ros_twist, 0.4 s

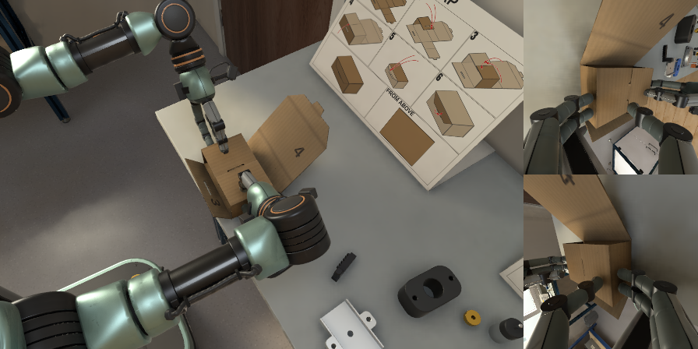R 471 -75 855, 0 67 -75, -1 -75 -67, 20, tips 0 -19 145, 12 17 146, -12 18 147. L 471 56 870, 0 -64 -77, 0 -77 64, 47, tips 0 32 146, 12 -32 147, -12 -32 146. Base. Camera 340 -396 1500, 23 47 -85, 89 -46 -1

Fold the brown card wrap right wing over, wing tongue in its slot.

right_twist: {linear: {x: 0.002, y: 0.002, z: -0.005}, angular: {x: 0.00, y: -0.01, z: 0.00}}
right_gripper: {position: 0.018}
right_thumb: {thumb_x: 0.000, thumb_y: 0.002, thumb_z: -0.001}
right_index: {index_x: 0.000, index_y: 0.004, index_z: 0.000}
right_middle: {middle_x: 0.000, middle_y: -0.003, middle_z: 0.000}
left_twist: {linear: {x: 0.000, y: 0.000, z: 0.000}, angular: {x: 0.00, y: 0.00, z: 0.00}}
left_gripper: {position: 0.046}
left_thumb: {thumb_x: 0.000, thumb_y: 0.000, thumb_z: 0.000}
left_index: {index_x: 0.000, index_y: 0.003, index_z: 0.000}
left_middle: {middle_x: 0.000, middle_y: 0.000, middle_z: 0.000}
cmd_vel: {linear: {x: 0.000, y: 0.000}, angular: {z: 0.000}}
